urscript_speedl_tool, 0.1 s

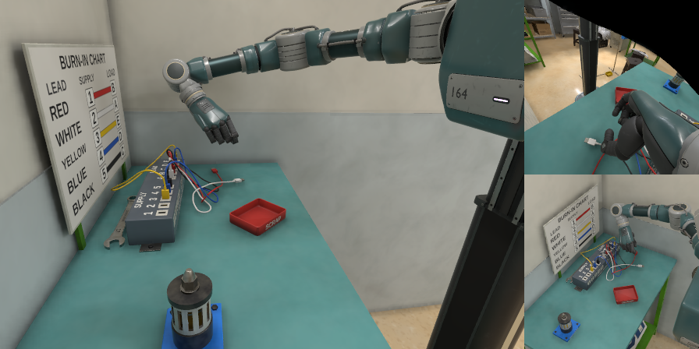R -79 241 797, 36 90 24, 57 -1 -82, 15, tips 17 26 106, 17 68 108, 6 44 74, -10 41 66, -21 39 59. Base. Camera 1194, 2 39 92, 100 -4 0

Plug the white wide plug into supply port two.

speedl(in_tool([0.018, -0.012, -0.001, -0.02, 0.12, 0.04]), a=5)
rq_move(214)
set_thumb([0.000, 0.000, 0.000])
set_index([0.000, 0.000, 0.000])
set_middle([0.000, 0.000, 0.000])
set_ring([0.000, 0.000, 0.000])
set_little([0.000, 0.000, 0.000])
set_base([0.000, 0.000, 0.00])
